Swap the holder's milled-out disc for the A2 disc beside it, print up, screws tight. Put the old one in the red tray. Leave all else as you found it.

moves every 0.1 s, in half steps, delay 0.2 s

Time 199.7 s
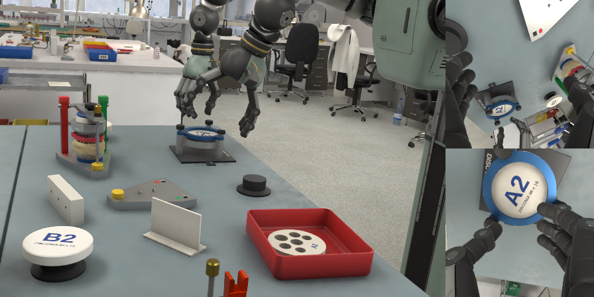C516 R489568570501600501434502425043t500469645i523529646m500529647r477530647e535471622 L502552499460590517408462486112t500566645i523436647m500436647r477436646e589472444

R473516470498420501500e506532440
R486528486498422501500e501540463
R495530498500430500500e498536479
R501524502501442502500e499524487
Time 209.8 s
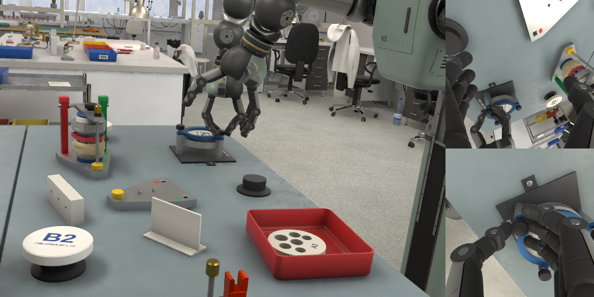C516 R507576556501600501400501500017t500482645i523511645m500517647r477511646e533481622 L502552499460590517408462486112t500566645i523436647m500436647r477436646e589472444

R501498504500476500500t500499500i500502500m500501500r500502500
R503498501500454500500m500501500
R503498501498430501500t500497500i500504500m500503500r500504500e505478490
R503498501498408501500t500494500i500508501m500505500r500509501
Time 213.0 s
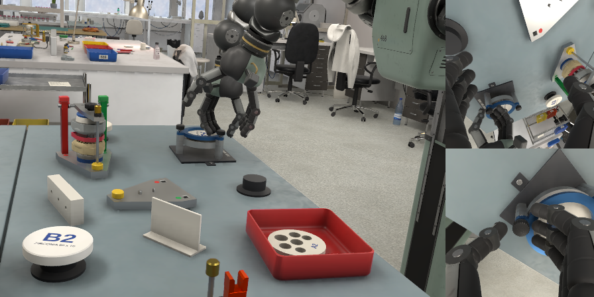C516 R507576557501600501404500527030t500475645i523522646m500523647r477522647e544456608 L502552499460590517408462486112t500566645i523436647m500436647r477436646e589472444

hold
hold
R503498501500504500500t500502500i500499500m500498500r500498500
R503498501500506500500t500506500i500496500m500495500r500495500
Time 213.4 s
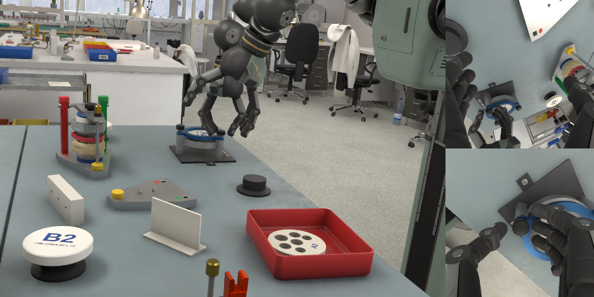C516 R507576557501600501403501523030t500475645i523522646m500523647r477522647e544456608 L502552499460590517408462486112t500566645i523436647m500436647r477436646e589472444

R501500502498512501500
R500500504499522503500t500506500i500496500m500495500r500495500e489518511
R501500504501546502500t500505500i500496500m500495500r500495500e480532521
R501500504500570500500i500496500e473546530
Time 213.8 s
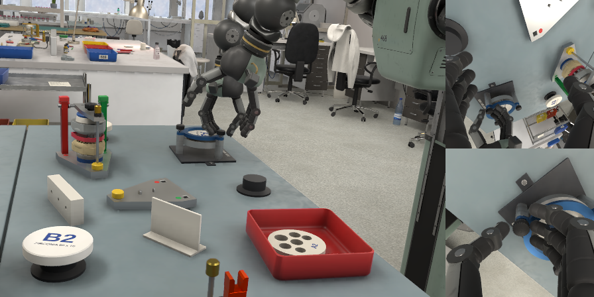C516 R507576557500600501404500530022t500480645i523519646m500519647r477518647e543457610 L502552499460590517408462486112t500566645i523436647m500436647r477436646e589472444

R501500504500592500500t500505498i500499500m500497499r500498499
R501500504500606500500t500513494i500496498m500493497r500495497
R501500504500612500500t500519491i500493497m500490496r500492496
R501500504500612500500t500515493i500495498m500491497r500495498
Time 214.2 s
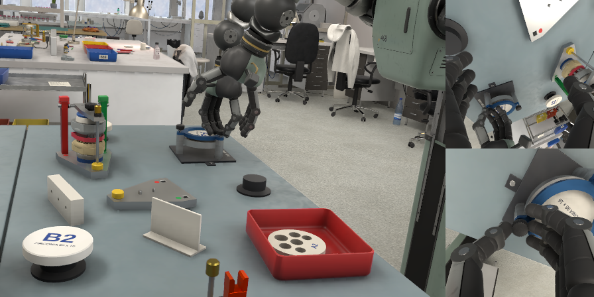C516 R507576557500600501436499577018t500482645i523516646m500518647r477514646e538465616 L502552499460590517408462486112t500566645i523436647m500436647r477436646e589472444

R502498506500614500500t500515494i500496499m500489496r500496499
R503498507500612500500t500513495
R503498507500614500500r500499500
R504498505500614500500t500512495e493528505
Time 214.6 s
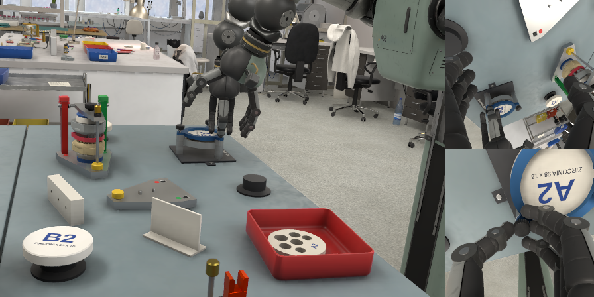C516 R507576556500600501515499599016t500485644i523510644m500519647r477508643e535472619 L502552499460590517408462486112t500566645i523436647m500436647r477436646e589472444

R504500505498612501500t500512495i500501500m500490497r500501501
R506500504498612501500t500511496i500501501e496518501
R506498504500612500500t500510496i500502501r500502501e499512496
R505498502500612500500m500491497e500508494
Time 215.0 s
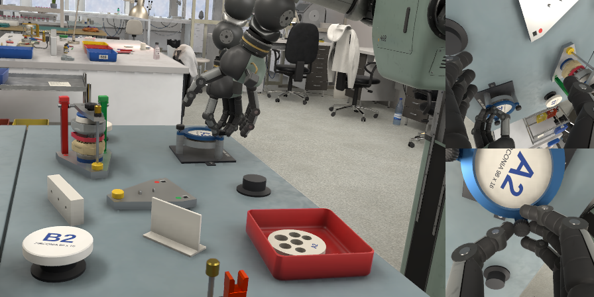C516 R507576557500600501584499554016t500485644i523510644m500518646r477508644e534477621 L502552499460590517408462486112t500566645i523436647m500436647r477436646e589472444

R504500500500614500500t500509496e502498493
R504498500498612501500i500501500
R504498500498610501500t500508497e500504494
R502500499498612501500e501500491
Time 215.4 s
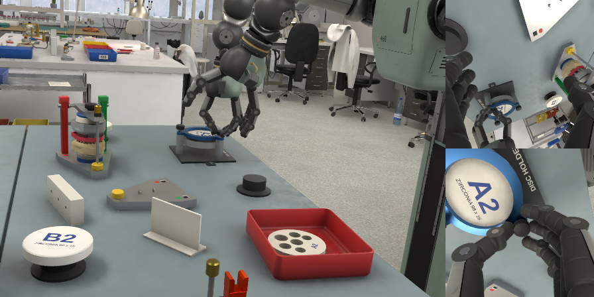C516 R507576557501600502596500472016t500484644i523511645m500519647r477509644e534478621 L502552499460590517408462486112t500566645i523436647m500436647r477436646e589472444

R504498499498614501500t500509496e500500496
R502498499498614501500e500500496
R502498499498612501500e500504494
R499498498498614501500t500510496i500499500m500490497e500502496
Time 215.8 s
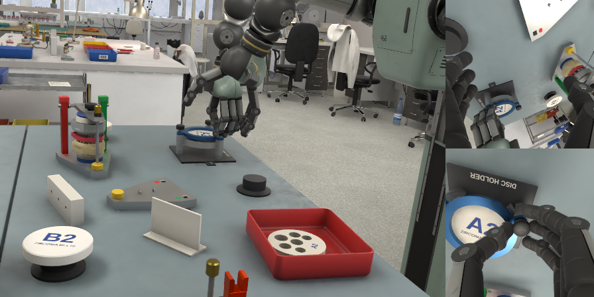C516 R507576557501600501543501410017t500484644i523512645m500518646r477509644e534478621 L502552499460590517408462486112t500566645i523436647m500436647r477436646e589472444

R499498498498612501500t500511496r500499500e500502496
R500498500498612501500e500504494
R498498501498614501500m500490497e500500496
R498498501498614501500e499506498
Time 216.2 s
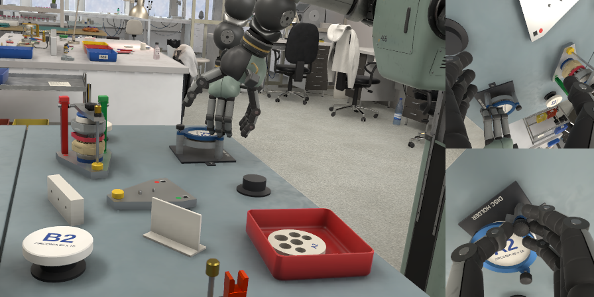C516 R508576557501600501461501408016t500484644i523511645m500518646r477509644e534478621 L502552499460590517408462486112t500566645i523436647m500436647r477436646e589472444

R496498501501612502500t500510496
R496498501501606502500r500501500
R497498503498566501500i500501500
R497500503498526501500m500491497
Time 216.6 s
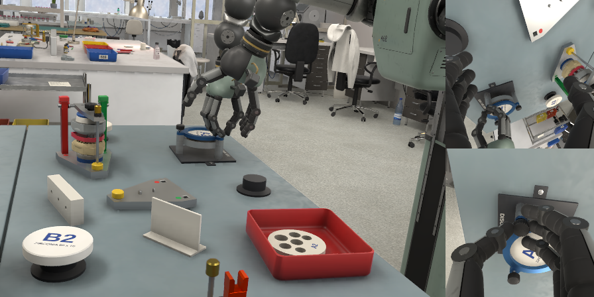C516 R508576557501600501405501468016t500484644i523511645m500518646r477508644e533481622 L502552499460590517408462486112t500566645i523436647m500436647r477436646e589472444

Rt500509497m500491498
hold
Rt500508497m500493498
R497498503501496502500t500503499m500498499
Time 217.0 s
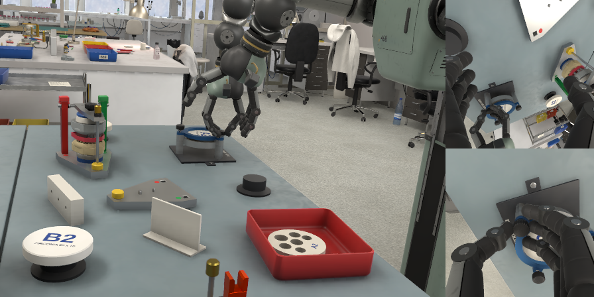C516 R508576556501600501401501489017t500484644i523512645m500518647r477509644e533482622 L502552499460590517408462486112t500566645i523436647m500436647r477436646e589472444

R497498503500492500500t500500499m500501500
R499498503500486500500t500499500i500501500r500501500
R499498503500478500500m500501500r500502500e502488495
R501496502498454501500t500500499i500502500m500502500
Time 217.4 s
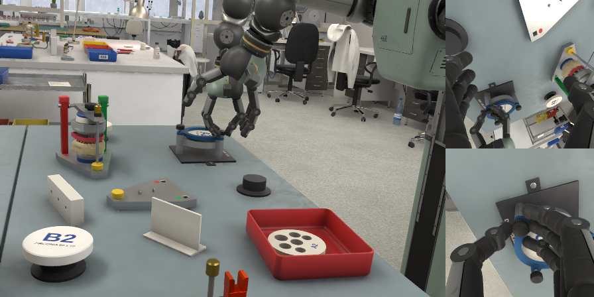C516 R507576556501600501401501484019t500482645i523512645m500519647r477509644e533482622 L502552499460590517408462486112t500566645i523436647m500436647r477436646e589472444

R501496504500428500500t500498499i500504500m500504499r500504500
R501498504501406502500t500495500i500507501m500505500r500509501
R503498501500392500500t500494500i500507501r500510501e506474489
R503498501500388500500i500506501m500501500r500508501
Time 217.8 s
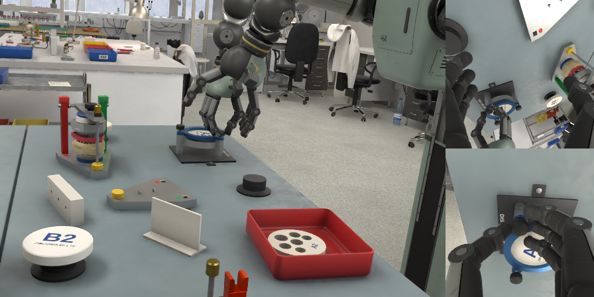C516 R507576557501600501422501438025t500479644i523515645m500522646r477513645e534478621 L502552499460590517408462486112t500566645i523436647m500436647r477436646e589472444

R503496501500384500500t500498500i500504501r500505501e509470484
R503498501500384500500i500503501r500503501
R503498501500386500500e512468480
R503498503500384500500
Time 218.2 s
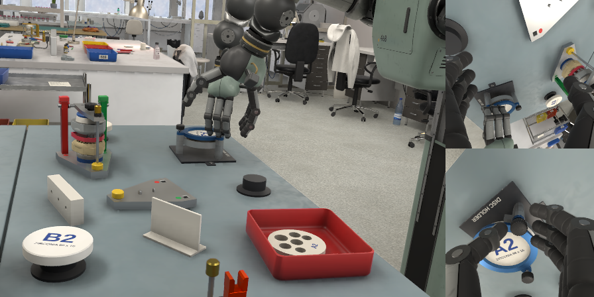C516 R507576556501600501495501400030t500475645i523521646m500523646r477522646e536471619 L502552499460590517408462486112t500566645i523436647m500436647r477436646e589472444

R503498501500384500500
R501498502500384500500e515472477
R503498501500384500500
R503496503500384500500
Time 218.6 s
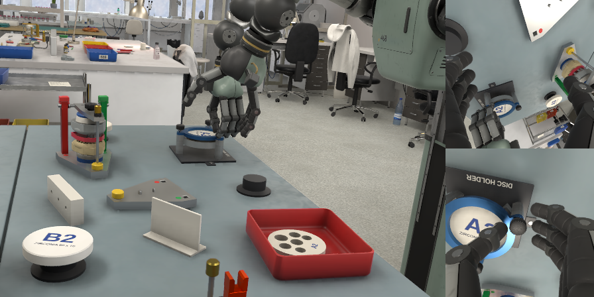C516 R507576556501600501573500432030t500475645i523522646m500523646r477522646e539464614 L502552499460590517408462486112t500566645i523436647m500436647r477436646e589472444

R503498503498384501500e505492490
R501498504498386501500e500500496
R501500504500384500500e499504496
R501498502500384500500e499506496
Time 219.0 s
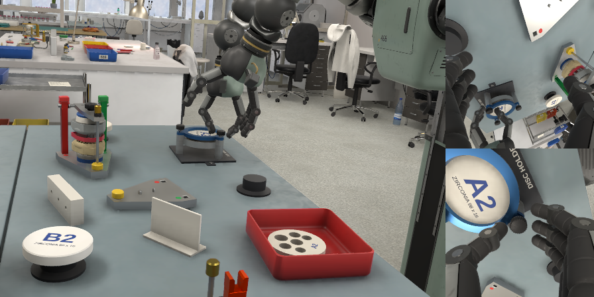C516 R507576557501600501599499512030t500475645i523522646m500523646r477522646e541460612 L502552499460590517408462486112t500566645i523436647m500436647r477436646e589472444

R503498501500384500500e497508499
R503498501501384502500e500502496
R503498501501384502500e502500495
R503498503500384500500e500502496
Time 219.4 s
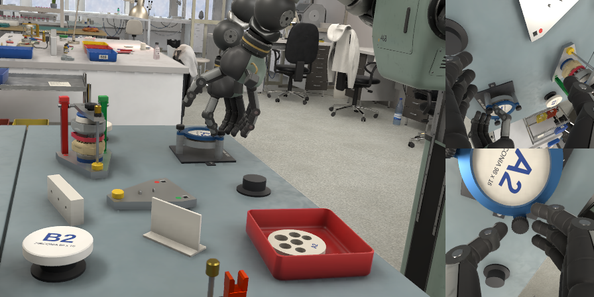C516 R507576556501600501555498583030t500475645i523522646m500523646r477522646e541460612 L502552499460590517408462486112t500566645i523436647m500436647r477436646e589472444

R503500503500384500500e499504498
R501498504500384500500e499504498
R501498504500384500500e499504498
R501498502498384501500e500500496
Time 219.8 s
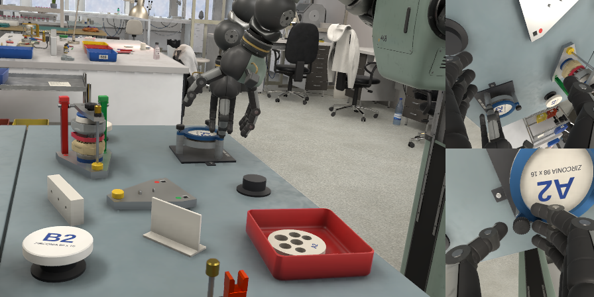C516 R507576557501600501472499596030t500475645i523522646m500523646r477522646e541460612 L502552499460590517408462486112t500566645i523436647m500436647r477436646e589472444

R503498501498384501500
R503498501500384500500
R503496501501392502500
R503498501500434500500
